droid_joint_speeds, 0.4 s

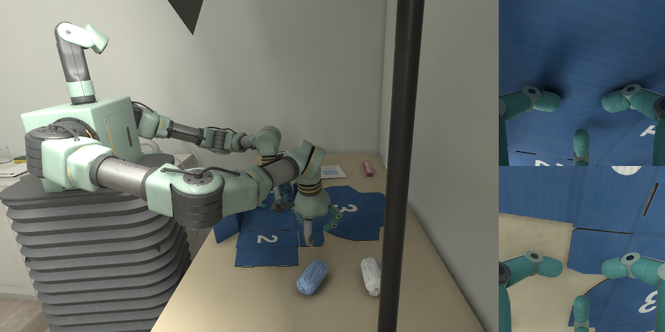R joints 76 27 -77 70 110 -93 4, 622 -137 817, 11 23 -97, 41 87 26, 46, tips 0 -31 133, 27 16 132, -27 15 132. L joints 62 25 -63 89 -146 112 59, 527 89 786, 0 -22 -98, 76 63 -14, 48, tips 0 32 131, 28 -18 133, -26 -16 132. Torso joints 295. Base. Camera 477 -877 1273, -2 95 -32, 100 -1 -9

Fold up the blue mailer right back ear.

[0.00, -0.02, 0.00, -0.03, 0.00, 0.00, -0.01, 0.67, 0.000, 0.000, 0.000, 0.000, 0.000, 0.000, 0.000, 0.000, 0.000, 0.00, 0.00, 0.00, 0.00, 0.00, 0.00, 0.00, 0.58, 0.000, -0.004, 0.000, -0.002, 0.008, -0.005, 0.000, 0.000, 0.000, 0.000, 0.000, 0.000, 0.000]
